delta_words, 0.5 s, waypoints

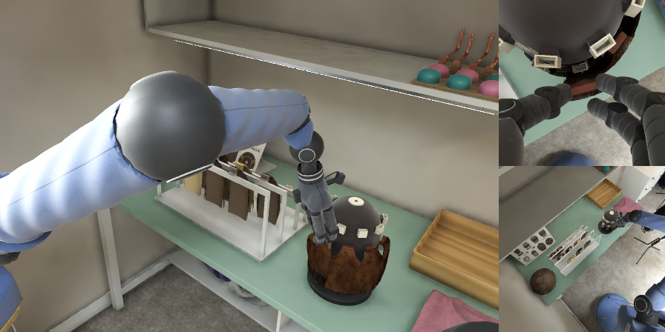R 210 616 809, 25 96 11, 29 3 -96, 20, tips 0 -22 176, 15 24 179, -15 17 176. Base. Camera 850, 2 47 88, 100 -5 0

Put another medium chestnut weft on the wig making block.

R right 17 down 11 away 11 tipaway 0 close 15t500505499i500490497m500501500 B500500500
